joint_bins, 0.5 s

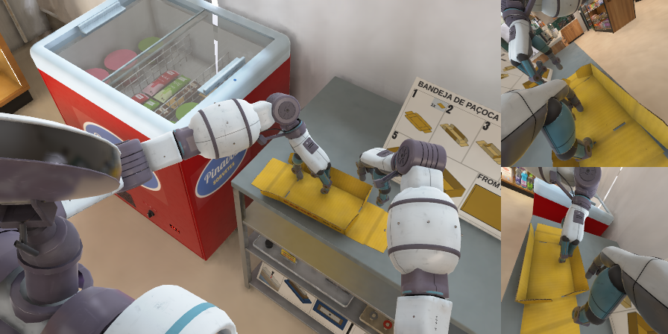R joints 63 38 -31 87 66 -75 -29, 790 -257 94, -3 -4 -100, 63 78 -5, 46, tips 22 12 152, 21 103 153, 9 55 93. L joints 77 12 -55 62 81 -74 -65, 781 -86 17, -1 -3 -100, 13 99 -3, 41, tips 17 -18 148, 21 -103 151, 8 -54 93. Torso joints 468. Base. Camera 7 -383 1122, 52 34 -78, 50 -86 -4

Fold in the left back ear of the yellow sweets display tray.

111 115 132 146 73 162 204 95 129 129 126 128 128 128 128 128 128 128 128 128 128 128 128 128 86 130 129 129 128 128 128 128 128 128 128 128 128 128
